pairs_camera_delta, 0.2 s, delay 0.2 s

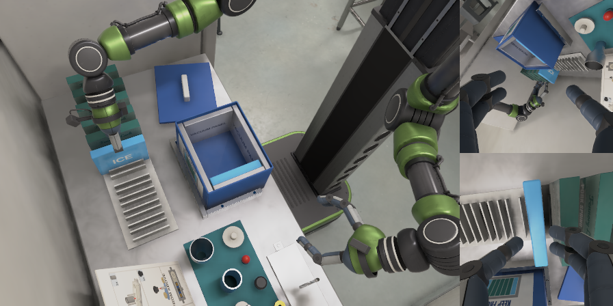R -290 -35 905, -12 46 88, -40 -83 38, 31, tips 0 -25 145, 12 23 147, -12 23 147. L 175 141 732, -62 -30 72, -50 86 -7, 74, tips 0 46 146, 12 -45 147, -12 -45 147. Base. Camera 1823, 9 -45 -89

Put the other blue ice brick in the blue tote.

R: position x=+0 y=+3 z=+5 grip=-1 thumb thumb_x=+0 thumb_y=+0 thumb_z=+0 index index_x=+0 index_y=+0 index_z=+0 middle middle_x=+0 middle_y=+0 middle_z=+0 | L: position x=+0 y=+0 z=+0 grip=+1 thumb thumb_x=+0 thumb_y=+0 thumb_z=+0 index index_x=+0 index_y=+0 index_z=+0 middle middle_x=+0 middle_y=+0 middle_z=+0 | base forward=+0 left=+0 turn_left=+0.0
